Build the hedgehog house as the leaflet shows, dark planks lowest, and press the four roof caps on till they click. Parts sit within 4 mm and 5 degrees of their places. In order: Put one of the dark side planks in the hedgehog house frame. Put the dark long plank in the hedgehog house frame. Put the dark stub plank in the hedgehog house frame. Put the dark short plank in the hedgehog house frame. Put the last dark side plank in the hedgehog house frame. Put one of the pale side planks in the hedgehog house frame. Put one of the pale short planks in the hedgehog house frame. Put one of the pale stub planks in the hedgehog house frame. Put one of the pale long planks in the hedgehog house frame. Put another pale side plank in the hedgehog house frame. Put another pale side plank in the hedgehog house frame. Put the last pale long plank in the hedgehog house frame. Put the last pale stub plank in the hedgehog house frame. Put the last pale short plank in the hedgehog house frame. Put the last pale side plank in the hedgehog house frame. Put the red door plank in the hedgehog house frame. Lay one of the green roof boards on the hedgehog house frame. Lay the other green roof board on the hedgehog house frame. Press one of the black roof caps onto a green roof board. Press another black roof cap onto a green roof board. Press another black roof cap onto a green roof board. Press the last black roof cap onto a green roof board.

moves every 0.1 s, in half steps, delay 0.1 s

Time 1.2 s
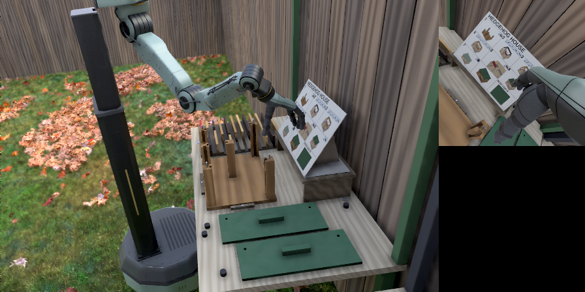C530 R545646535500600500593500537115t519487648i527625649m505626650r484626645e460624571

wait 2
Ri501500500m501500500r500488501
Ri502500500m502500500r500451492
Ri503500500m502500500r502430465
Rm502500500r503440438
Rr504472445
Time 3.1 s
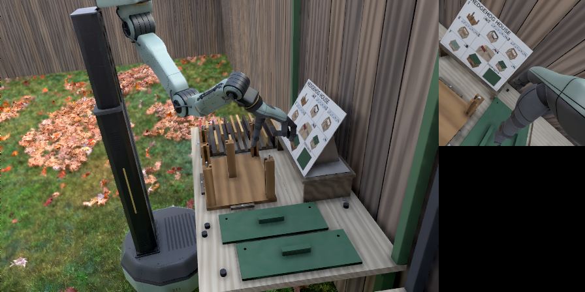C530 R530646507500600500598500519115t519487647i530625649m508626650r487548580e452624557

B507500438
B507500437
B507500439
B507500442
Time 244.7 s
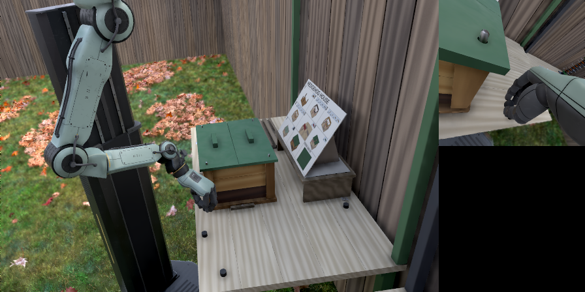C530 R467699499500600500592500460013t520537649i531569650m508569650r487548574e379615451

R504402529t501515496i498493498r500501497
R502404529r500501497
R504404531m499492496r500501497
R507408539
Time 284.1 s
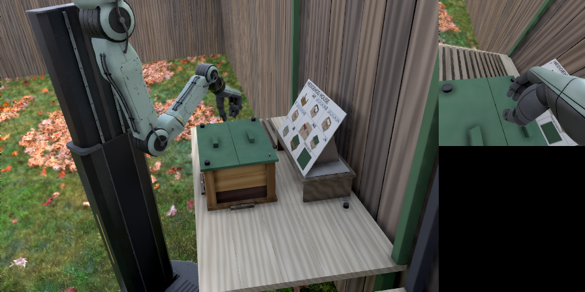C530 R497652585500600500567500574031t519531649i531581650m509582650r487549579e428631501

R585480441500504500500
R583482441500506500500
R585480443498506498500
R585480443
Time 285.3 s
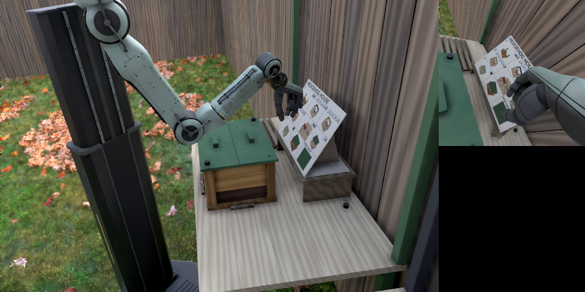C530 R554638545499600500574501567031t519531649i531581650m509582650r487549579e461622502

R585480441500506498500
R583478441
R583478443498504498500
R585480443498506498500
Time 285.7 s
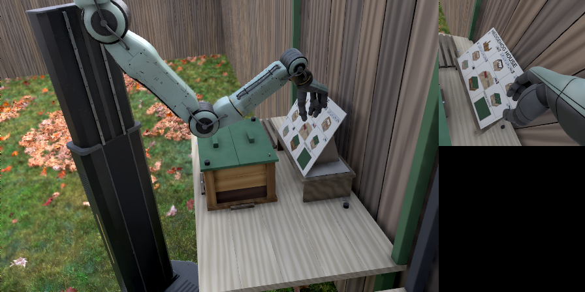C530 R576633531500600500576500565031t519531649i531581650m509582650r487549579e479612498

R585480441
R585484441500504498500
R585498443500506498500
R578516444498506498500
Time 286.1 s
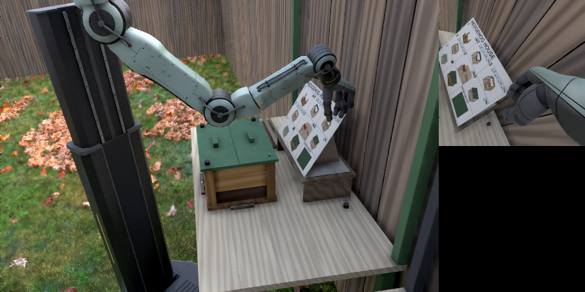C530 R595630517499600500579500562031t519531649i531581650m509582650r487549579e493601492

R567544455498504498500
R551566467
R534566476500502498500
R522550485
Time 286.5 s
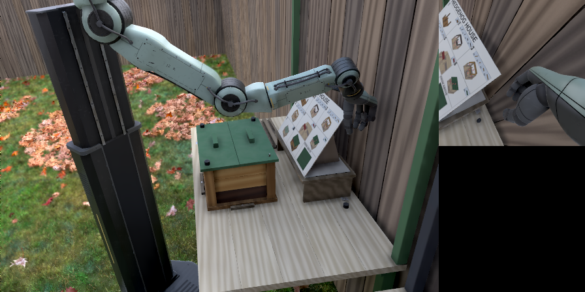C530 R607642509499600500580501560031t519531649i531581650m509582650r487549579e501592488

R511528493
hold
hold
hold
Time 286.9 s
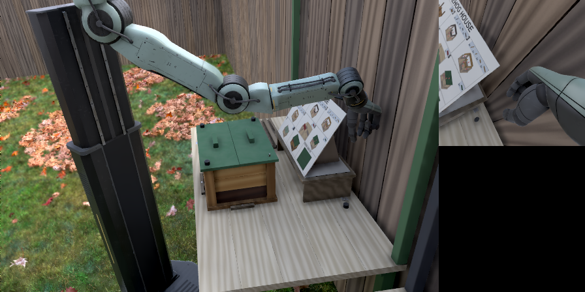C530 R608646508500600500580500560031t519531649i531581650m509582650r487549579e501591488

hold
R500506500
R500514500e498514502
R500520500e498526502
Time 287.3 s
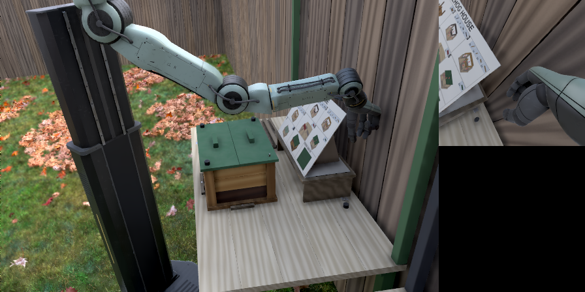C530 R608647508500600500580500560031t519531649i531581650m509582650r487549579e501591488

R500528500e498534502
R500536500e498538500
R500544500e498542502
R500550500e498544500
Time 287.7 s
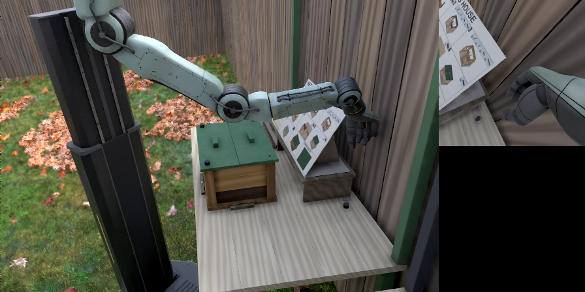C530 R608656508500600500580500560031t519531649i531581650m509582650r487549579e501601488

R500554500e498544500
R500550500e498544500
R500542500e498544500
R500540500e498544500
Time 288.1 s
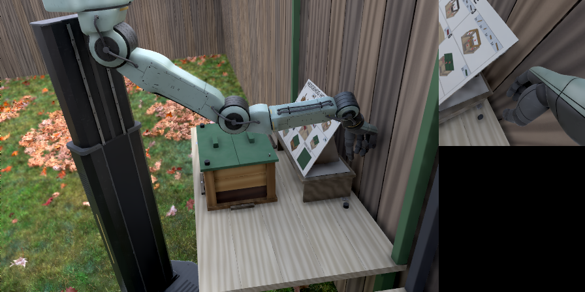C530 R608667508500600500580500560031t519531649i531581650m509582650r487549579e501610488

R500542500e498544500
R500544500e498544500
R500546500e498544500
R500540500e498544500
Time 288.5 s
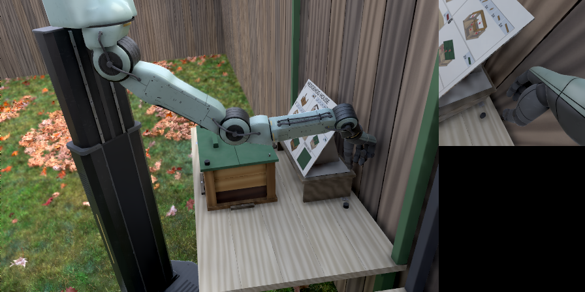C530 R608677508500600500580500560031t519531649i531581650m509582650r487549579e501620488

R500540500e498544500
R500542500e498544500
R500546500e498544500
R500546500e498544500
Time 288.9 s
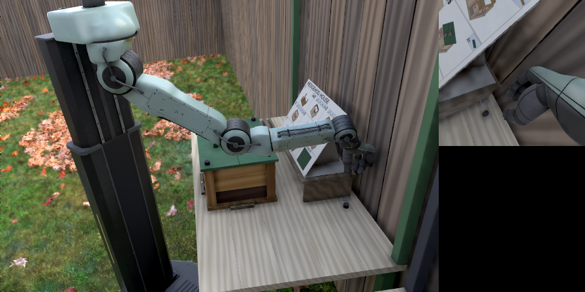C530 R608685508500600500580500560031t519531649i531581650m509582650r487549579e501628488

R500544500e498544500
R500540500e498544500
R498540500e498544500
R498542500e498542500
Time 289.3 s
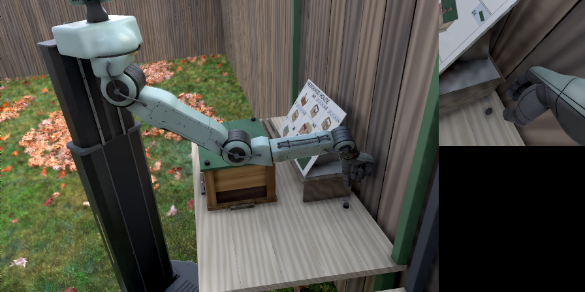C530 R608695508500600500580500560031t519531649i531581650m509582650r487549579e501638488

R500540500e500540500
R500540500e500542500
R500542500e500544500
R500542500e500544500
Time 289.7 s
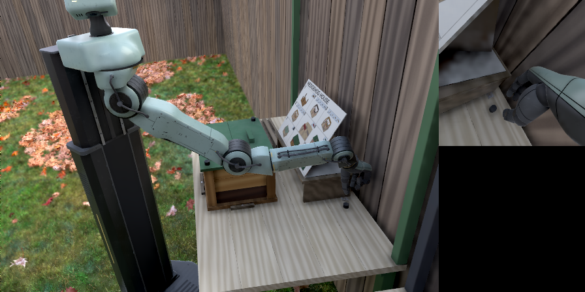C530 R608704508500600500580500560031t519531649i531581650m509582650r487549579e501647488

R500538500e500544500
R500530500e500542500
R500522500e500530500
R500512500e500514500
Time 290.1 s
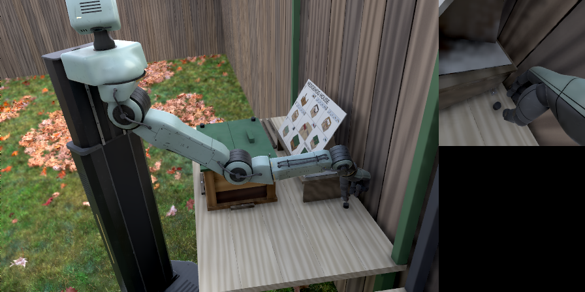C530 R608713508500600500580500560031t519531649i531581650m509582650r487549579e501658488

hold
hold
hold
R500504500
R495518507
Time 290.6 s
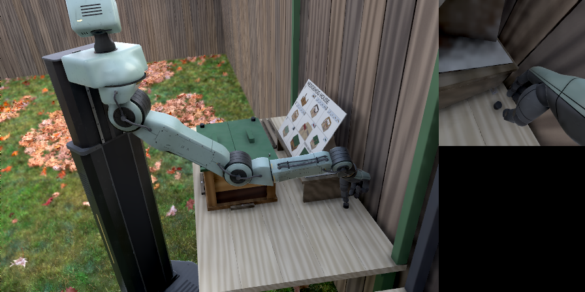C530 R608713508500600500580500560031t519531649i531581650m509582650r487549579e501658488

R492534515500502500500
R492544515
R494544511
R497536506
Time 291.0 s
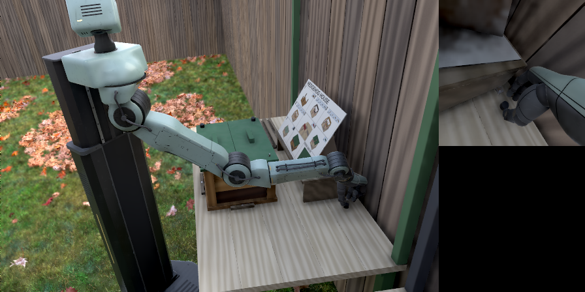C530 R607721511500600500581500559031t519531649i531581650m509582650r487549579e500660489

R500524500
R500512498
hold
R498502500
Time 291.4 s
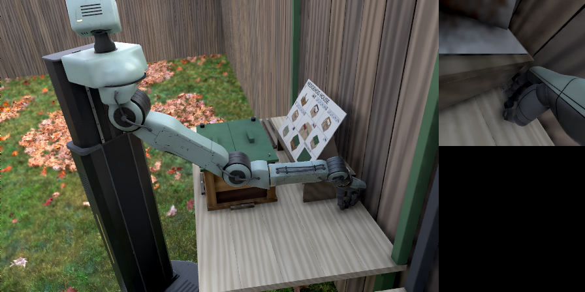C530 R607725511500600500581500559031t519531649i531581650m509582650r487549579e500660490

Rm499500500
Rt500501500m499498500
Rt500504500i500496500m500495500
R500504500m500495500
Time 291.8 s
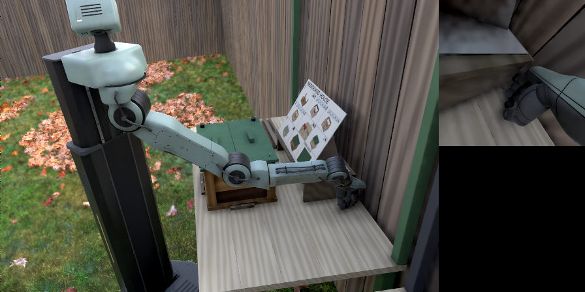C530 R607725511500600500581500559030t519532648i531581650m508581650r487549579e500660490

Rt500504500i500496500m500495500
Rt500505500i500496500m500495500
Rt500505500i500496500m500495500
Rt500506500i500496500m500495500
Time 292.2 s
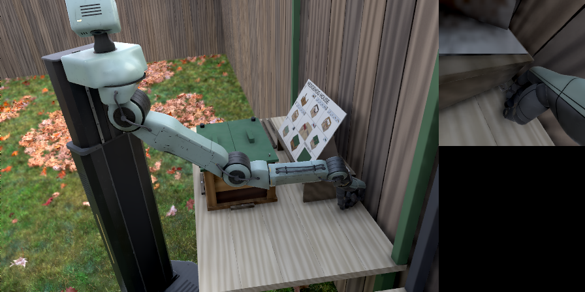C530 R607725511500600500581501559022t519534649i531575650m508574650r487549579e500660490

Rt500507500i500496501m500495500
Rt500507499i500496500m500495499
Rt500503499i500495500m500499500
Rt500506498i499498499m500498499
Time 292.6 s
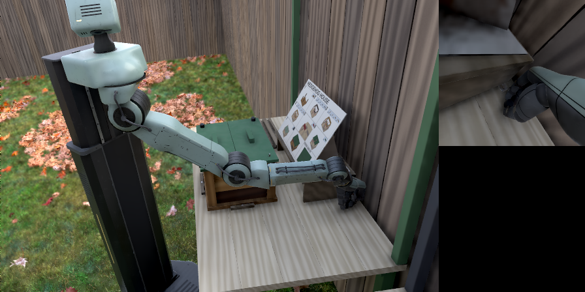C530 R607725511500600499581501559015t519536650i531571650m508570650r487549579e500660490

Rt501513497i499496499m500495498r500500498
Rt502519495i499494498m500493497r500500496
Rt502520494i499492497m499492496
R500498500r500500497e498496500
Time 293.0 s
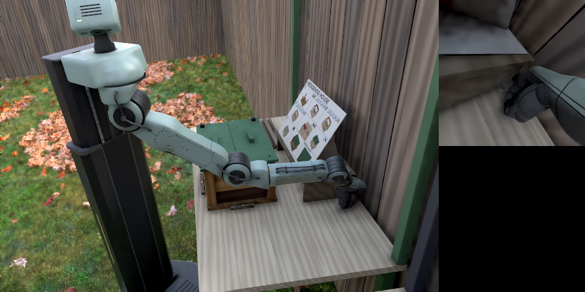C530 R607725511500600500581500559012t519538649i531571650m508569650r487549576e500660490

R500486500t502518495r500500497e498484500
R502470500r500500497e500470500
R500456500i498491497r500500497e498464500
R500450500r500501497e498462500
